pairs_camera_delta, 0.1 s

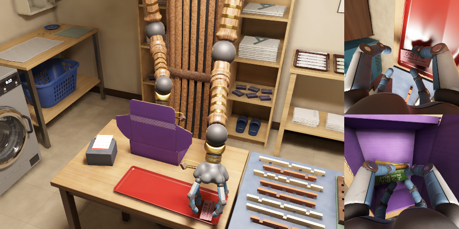R -66 132 1570, -10 95 31, -91 4 -41, 41, tips 0 -36 178, 24 0 174, 0 25 174, -37 3 178. L 132 351 1238, -11 98 15, -51 -19 84, 83, tips 0 51 179, 51 0 179, 0 -51 179, -52 0 179. Base. Camera 1026, 0 -84 -54

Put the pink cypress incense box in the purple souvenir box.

R: position x=+0 y=+0 z=+0 rotation rx=+0.0 ry=+0.0 rz=+0.1 grip=-15 thumb thumb_x=+0 thumb_y=+8 thumb_z=-3 index index_x=+0 index_y=+0 index_z=+0 middle middle_x=+0 middle_y=+0 middle_z=+0 ring ring_x=+11 ring_y=-10 ring_z=-5 | L: position x=-2 y=+19 z=+11 rotation rx=+0.0 ry=+1.0 rz=+0.6 thumb thumb_x=+0 thumb_y=+0 thumb_z=+0 index index_x=+0 index_y=+0 index_z=+0 middle middle_x=+0 middle_y=+0 middle_z=+0 ring ring_x=+0 ring_y=+0 ring_z=+0 | base forward=+0 left=+0 turn_left=+0.0
